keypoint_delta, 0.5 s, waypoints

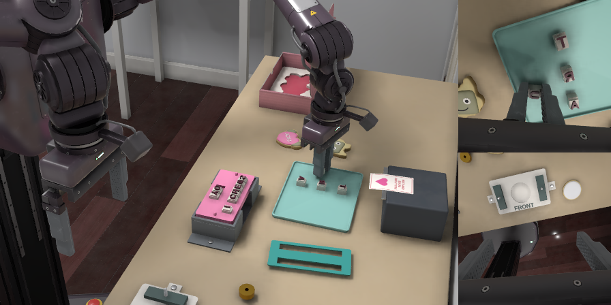R -179 544 630, 0 100 0, -43 0 -90, 110. L 194 771 1051, 0 100 0, -63 0 -77, 17. Base. Camera 795, 0 57 82, 100 0 0

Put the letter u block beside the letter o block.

R500500499 L467434485517501509483501491 B500500500
